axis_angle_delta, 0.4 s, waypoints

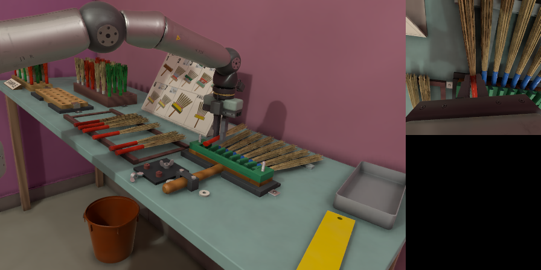R 681 327 62, 0 0 -100, 77 -64 0, 12. Camera 513 -521 373, 13 93 -34, 99 -11 8

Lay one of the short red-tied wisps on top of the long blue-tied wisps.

position: 0.0 0.0 -1.7; rotation: -0.62 0.61 0.49 0.1; gripper: 2.7
